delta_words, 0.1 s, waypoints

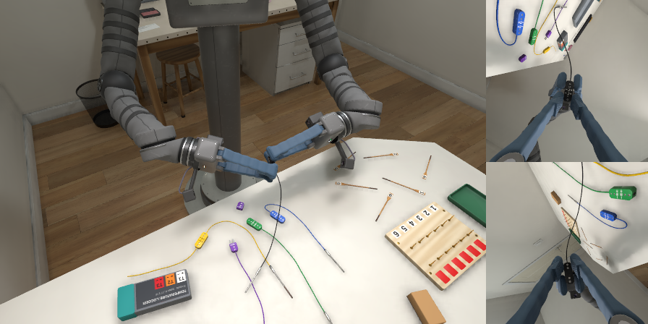R 55 460 411, 97 20 -16, -11 88 46, 14. L 64 443 448, -89 11 -44, 10 -89 -44, 15. Camera 1381, 0 72 69, 100 1 0

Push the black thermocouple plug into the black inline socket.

R right 1 up 3 away 5 ccw 1 tipright 1 close 14 L right 4 down 2 near 3 ccw 1 close 15
